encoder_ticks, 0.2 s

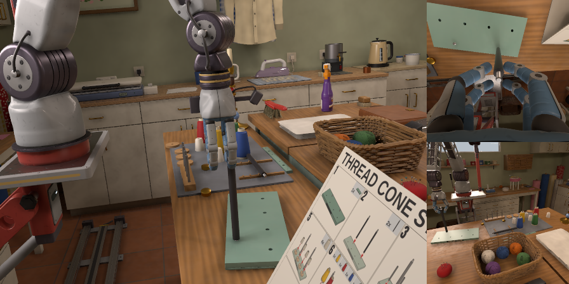R joints 27 25 129 0 26 65, 588 -187 203, 0 0 -100, -4 -100 0, 19, tips 18 -18 147, 18 17 146, -18 16 146, -18 -16 146. Torso joints 523. Base. Camera 487 -947 458, 11 96 -27, 99 -14 -8
2353,2327,3515,2050,2348,2792,19,18,-18,147,18,17,146,-18,16,146,-18,-16,146,523,0,0,2048

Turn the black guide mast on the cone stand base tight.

2362,2332,3504,2040,2353,2434,19,18,-17,147,18,18,146,-18,17,147,-18,-17,146,523,0,0,2048
